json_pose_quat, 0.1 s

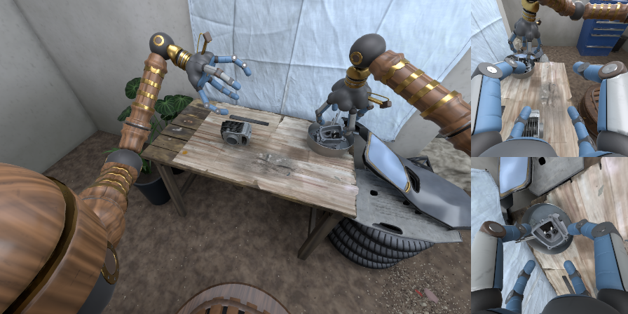R 842 -144 180, 28 -10 -95, -30 93 -19, 104, tips 0 -61 179, 62 0 179, -1 62 179, -61 0 179. L 699 238 301, -2 -92 -40, -69 -27 67, 130, tips 0 75 179, 75 0 179, 1 -75 179, -75 0 179. Camera 112 28 641, 64 23 -73, 33 -94 0
{"right": {"position": [0.842, -0.144, 0.180], "rotation": [0.133, -0.166, 0.974, -0.076], "gripper": 0.104, "thumb": [0.000, -0.061, 0.179], "index": [0.062, 0.000, 0.179], "middle": [-0.001, 0.062, 0.179], "ring": [-0.061, 0.000, 0.179]}, "left": {"position": [0.699, 0.238, 0.301], "rotation": [0.514, 0.773, -0.317, 0.197], "gripper": 0.130, "thumb": [0.000, 0.075, 0.179], "index": [0.075, 0.000, 0.179], "middle": [0.001, -0.075, 0.179], "ring": [-0.075, 0.000, 0.179]}}

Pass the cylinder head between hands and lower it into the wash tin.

{"right": {"position": [0.827, -0.147, 0.215], "rotation": [0.130, -0.166, 0.975, -0.076], "thumb": [0.000, -0.062, 0.179]}, "left": {"position": [0.699, 0.238, 0.302], "rotation": [0.513, 0.773, -0.317, 0.197], "thumb": [0.000, 0.074, 0.179], "ring": [-0.076, 0.000, 0.179]}}
